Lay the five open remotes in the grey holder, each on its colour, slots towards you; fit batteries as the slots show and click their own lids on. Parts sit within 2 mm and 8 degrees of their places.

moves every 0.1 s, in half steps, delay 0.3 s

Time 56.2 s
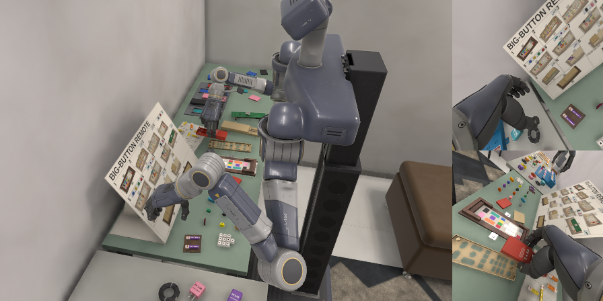C538 R497697537500600500475500403036t515521624i524572626m506572625r490543556l478542551e579670578 L472670402500600500596500472060t515491624i521416626m504416625r488415622l472413609e552671361

hold
R509504497
Rt500517497i500491498m499492499
hold
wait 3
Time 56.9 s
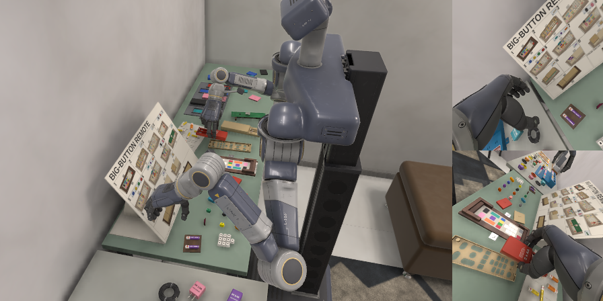C538 R498698537500600500475500403037t515521624i524572626m506572625r490543556l478542551e579670578 L472670402500600500596500472060t515491624i521416626m504416625r488415622l472413609e552671361

B500494500
B499484500
B498472500
B498461500
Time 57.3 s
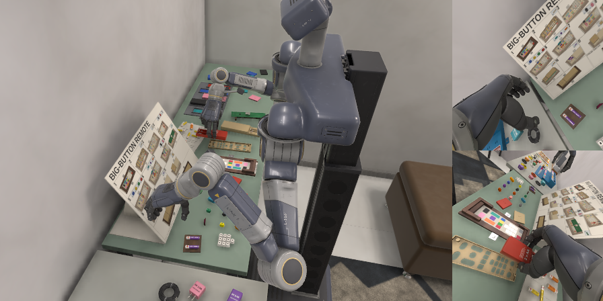C538 R498697537500600500475500403037t514521624i524572626m506572626r490543556l478542551e579670578 L472670402500600500596500472060t515491624i521416626m504416625r488415622l472413609e552671361

Rt502517496m500492497 B498452500
B497445501
B496441501
B496438500
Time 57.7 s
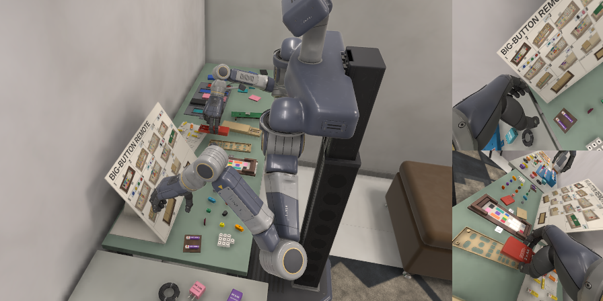C538 R501697550500600500475500403037t514521624i524572626m506572626r490543556l478542551e583670594 L476670415500600500596500472060t515491624i521416626m504416625r488415622l472413609e556671377

B497438500
B497439500
B497443500
Rt503517497 B497449500
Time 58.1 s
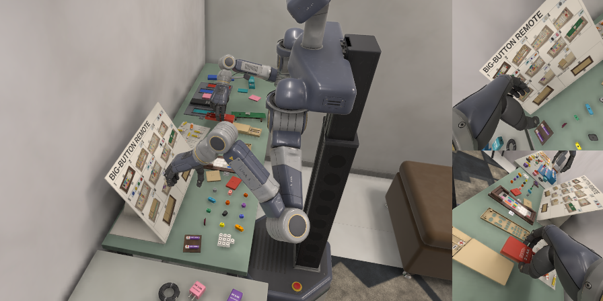C538 R507697576500600500475500403036t514521624i524572625m506572625r490543556l478542551e589670621 L482670441500600500596500472060t515491624i521416626m504416625r488415622l472413609e563671404

B497458500
B497467499
B498478501
R481502477504500499500 L480520475 B499491503
